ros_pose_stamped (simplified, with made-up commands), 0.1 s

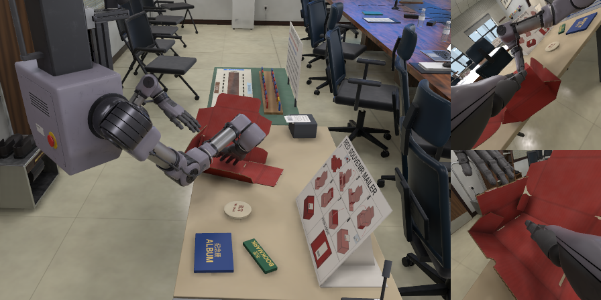R 529 -28 813, -57 19 -80, 60 76 -25, 29, tips 56 104 74, 30 143 97, 5 153 102, -20 146 96, -45 124 83. L 494 205 904, 3 -4 -100, -43 90 -5, 28, tips 56 -104 75, 30 -144 97, 5 -150 105, -20 -145 98, -44 -120 88. Base. Camera -425 -1085 1664, 60 64 -47, 73 -68 1
right_pose: {position: {x: 0.5289, y: -0.0279, z: 0.8134}, orientation: {x: -0.346, y: -0.883, z: 0.016, w: 0.318}}
right_gripper: {position: 0.0291}
right_thumb: {thumb_x: 0.0556, thumb_y: 0.1041, thumb_z: 0.0741}
right_index: {index_x: 0.0303, index_y: 0.1435, index_z: 0.0972}
right_middle: {middle_x: 0.0050, middle_y: 0.1531, middle_z: 0.1018}
right_ring: {ring_x: -0.0202, ring_y: 0.1459, ring_z: 0.0960}
right_little: {little_x: -0.0447, little_y: 0.1240, little_z: 0.0832}
left_pose: {position: {x: 0.4935, y: 0.2051, z: 0.9039}, orientation: {x: -0.223, y: 0.974, z: -0.024, w: 0.010}}
left_gripper: {position: 0.0282}
left_thumb: {thumb_x: 0.0559, thumb_y: -0.1037, thumb_z: 0.0747}
left_index: {index_x: 0.0303, index_y: -0.1435, index_z: 0.0966}
left_middle: {middle_x: 0.0050, middle_y: -0.1503, middle_z: 0.1052}
left_ring: {ring_x: -0.0201, ring_y: -0.1447, ring_z: 0.0976}
left_little: {little_x: -0.0437, little_y: -0.1198, little_z: 0.0884}
base: {forward: 0.0000, left: 0.0000, turn_left: 0.000}

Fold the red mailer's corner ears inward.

right_pose: {position: {x: 0.5150, y: -0.0319, z: 0.8000}, orientation: {x: -0.352, y: -0.865, z: 0.056, w: 0.354}}
right_thumb: {thumb_x: 0.0556, thumb_y: 0.1045, thumb_z: 0.0742}
right_index: {index_x: 0.0303, index_y: 0.1429, index_z: 0.0978}
right_middle: {middle_x: 0.0050, middle_y: 0.1531, middle_z: 0.1017}
right_ring: {ring_x: -0.0173, ring_y: 0.1177, ring_z: 0.1180}
right_little: {little_x: -0.0445, little_y: 0.1241, little_z: 0.0833}
left_pose: {position: {x: 0.4756, y: 0.2341, z: 0.9139}, orientation: {x: -0.223, y: 0.975, z: -0.001, w: 0.001}}
left_gripper: {position: 0.0286}
left_thumb: {thumb_x: 0.0559, thumb_y: -0.1039, thumb_z: 0.0748}
left_index: {index_x: 0.0304, index_y: -0.1428, index_z: 0.0965}
left_middle: {middle_x: 0.0050, middle_y: -0.1505, middle_z: 0.1051}
left_ring: {ring_x: -0.0202, ring_y: -0.1446, ring_z: 0.0977}
left_little: {little_x: -0.0444, little_y: -0.1223, little_z: 0.0851}
